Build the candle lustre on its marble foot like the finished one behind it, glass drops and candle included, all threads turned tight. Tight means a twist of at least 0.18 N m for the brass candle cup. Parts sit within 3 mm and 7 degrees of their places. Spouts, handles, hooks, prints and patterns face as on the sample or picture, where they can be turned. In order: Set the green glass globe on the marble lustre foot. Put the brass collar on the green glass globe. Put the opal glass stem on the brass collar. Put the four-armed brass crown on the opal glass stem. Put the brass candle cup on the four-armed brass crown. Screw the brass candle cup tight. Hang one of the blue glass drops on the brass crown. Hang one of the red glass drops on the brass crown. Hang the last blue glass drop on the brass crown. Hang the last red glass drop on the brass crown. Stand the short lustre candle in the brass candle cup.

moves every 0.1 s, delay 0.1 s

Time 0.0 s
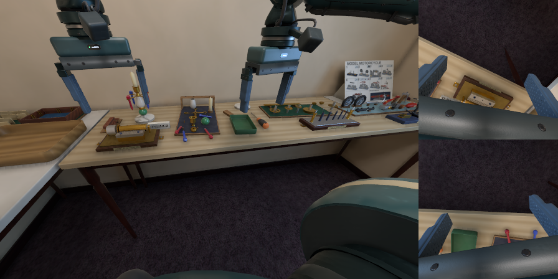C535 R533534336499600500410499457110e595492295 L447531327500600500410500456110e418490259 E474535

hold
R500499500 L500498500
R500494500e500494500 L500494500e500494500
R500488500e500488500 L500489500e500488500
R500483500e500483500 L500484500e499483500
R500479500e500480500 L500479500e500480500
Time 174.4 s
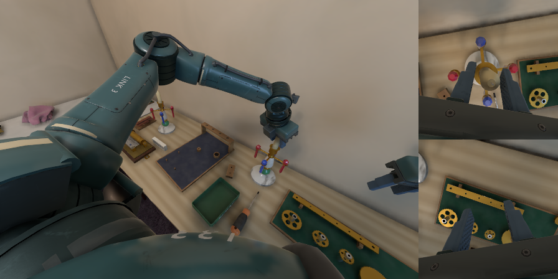C542 R613585298506597525598500479044e626527211 L563589346537591520547500412034e470518336 E532542

L497490499
L495482497
L492475496500500500536
L486472496e484483497
L480473495
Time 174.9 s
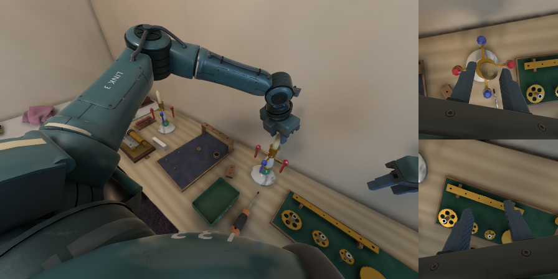C542 R613585298506597525598500479044e626527211 L560581345538590520547501411038e467515336 E532542

L472476494
L465481493
L461485492
L462488492
L471491494e471496496
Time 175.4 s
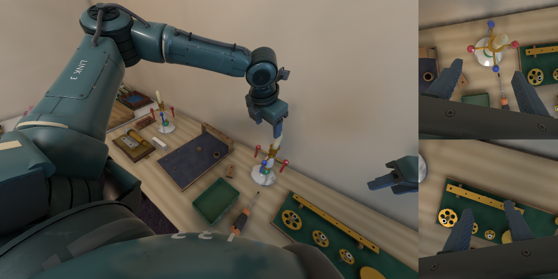C542 R613585298506597525598500479044e626527211 L544569341538590520547501412070e450508334 E532542

L481495497e482496496
L491498499
hold
hold
hold
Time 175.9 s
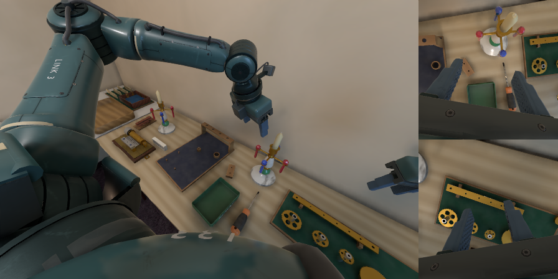C542 R613585298506597525598500479044e626527211 L535567339538590520547501411070e440507333 E532542

hold
hold
hold
hold
hold
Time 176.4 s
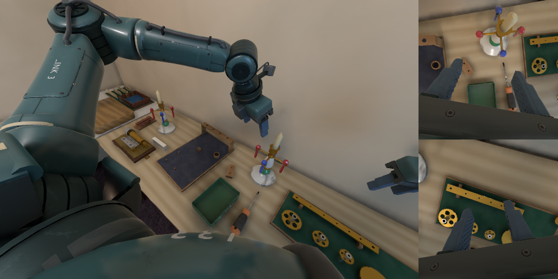C542 R613585298506597525598500479044e626527211 L535567339537591520547501411070e440507333 E532542

hold
hold
hold
hold
hold
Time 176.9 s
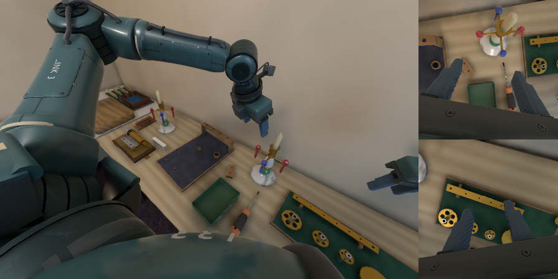C542 R613585298506597525598500479044e626527211 L535567339537591520547501411070e440507333 E532542

done
